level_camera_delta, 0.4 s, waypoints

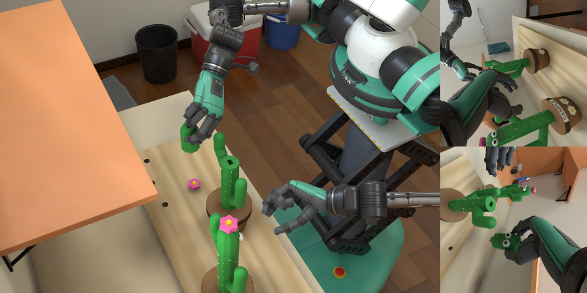R -66 830 823, -62 76 -18, 27 0 -96, 35, tips 16 24 124, 21 75 126, 3 73 126, -9 40 66, -21 39 60. L 119 934 653, -77 55 -31, 36 -2 -93, 38, tips 15 -20 125, 24 -73 125, 6 -73 125, -10 -40 66, -21 -39 59. Base. Camera 1152, 0 73 68, 100 0 0

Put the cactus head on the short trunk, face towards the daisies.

R575470465500500499486t501516496i500487498m500498499r500500500l500500501 L500500500500500500501t500500500i500500500r500500500l499500500 B500500500
